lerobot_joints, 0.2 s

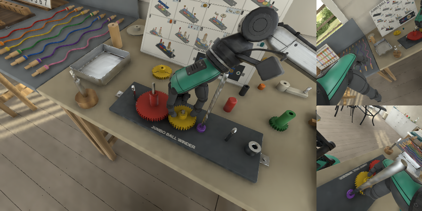R joints 77 46 -54 114 101 -82 -28, 434 -63 47, -16 0 -99, -2 100 0, 20, tips 15 22 125, 15 70 126, 7 43 71, -10 41 62, -22 40 56. L joints 121 90 -56 93 111 -102 -10, 422 448 305, -4 -9 -100, -90 44 -1, 96, tips 15 12 123, 21 -106 124, 4 -106 125, -13 -107 122, -28 -104 102. Torso joints 116. Base. Head 0 34. Camera 219 0 355, 61 0 -79, 0 -100 0
{"right_j1.pos": 76.6, "right_j2.pos": 46.3, "right_j3.pos": -53.7, "right_j4.pos": 113.6, "right_j5.pos": 101.3, "right_j6.pos": -81.5, "right_j7.pos": -27.6, "right_grip.pos": 21, "right_thumb_x.pos": 15.2, "right_thumb_y.pos": 21.7, "right_thumb_z.pos": 124.5, "right_index_x.pos": 15.1, "right_index_y.pos": 70.2, "right_index_z.pos": 125.8, "right_middle_x.pos": 6.6, "right_middle_y.pos": 42.7, "right_middle_z.pos": 71.4, "right_ring_x.pos": -9.8, "right_ring_y.pos": 41.4, "right_ring_z.pos": 62.2, "right_little_x.pos": -22.0, "right_little_y.pos": 40.4, "right_little_z.pos": 55.6, "left_j1.pos": 120.5, "left_j2.pos": 89.9, "left_j3.pos": -55.7, "left_j4.pos": 93.2, "left_j5.pos": 110.7, "left_j6.pos": -102.2, "left_j7.pos": -10.3, "left_grip.pos": 100, "left_thumb_x.pos": 15.1, "left_thumb_y.pos": 12.0, "left_thumb_z.pos": 123.1, "left_index_x.pos": 21.1, "left_index_y.pos": -105.7, "left_index_z.pos": 124.2, "left_middle_x.pos": 4.0, "left_middle_y.pos": -106.2, "left_middle_z.pos": 125.3, "left_ring_x.pos": -12.5, "left_ring_y.pos": -106.9, "left_ring_z.pos": 121.6, "left_little_x.pos": -28.1, "left_little_y.pos": -104.4, "left_little_z.pos": 102.2, "t1.pos": 115.6, "forward.pos": 0.0, "left.pos": 0.0, "turn_left.pos": 0.0, "pan.pos": 0.0, "tilt.pos": 34.4}

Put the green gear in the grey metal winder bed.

{"right_j1.pos": 78.1, "right_j2.pos": 46.2, "right_j3.pos": -52.7, "right_j4.pos": 113.6, "right_j5.pos": 102.6, "right_j6.pos": -82.7, "right_j7.pos": -25.5, "right_grip.pos": 20, "right_thumb_x.pos": 15.2, "right_thumb_y.pos": 22.6, "right_thumb_z.pos": 124.5, "right_index_x.pos": 15.2, "right_index_y.pos": 70.6, "right_index_z.pos": 125.8, "right_middle_x.pos": 6.6, "right_middle_y.pos": 43.1, "right_middle_z.pos": 72.6, "right_ring_x.pos": -9.8, "right_ring_y.pos": 41.4, "right_ring_z.pos": 64.2, "right_little_x.pos": -21.9, "right_little_y.pos": 40.3, "right_little_z.pos": 57.3, "left_j1.pos": 120.5, "left_j2.pos": 90.0, "left_j3.pos": -55.7, "left_j4.pos": 93.2, "left_j5.pos": 110.7, "left_j6.pos": -102.2, "left_j7.pos": -10.3, "left_grip.pos": 100, "left_thumb_x.pos": 15.1, "left_thumb_y.pos": 12.0, "left_thumb_z.pos": 123.1, "left_index_x.pos": 21.1, "left_index_y.pos": -105.7, "left_index_z.pos": 124.2, "left_middle_x.pos": 4.0, "left_middle_y.pos": -106.2, "left_middle_z.pos": 125.3, "left_ring_x.pos": -12.5, "left_ring_y.pos": -106.9, "left_ring_z.pos": 121.6, "left_little_x.pos": -28.1, "left_little_y.pos": -104.4, "left_little_z.pos": 102.2, "t1.pos": 115.6, "forward.pos": -0.1, "left.pos": -0.2, "turn_left.pos": 0.0, "pan.pos": 0.0, "tilt.pos": 34.4}
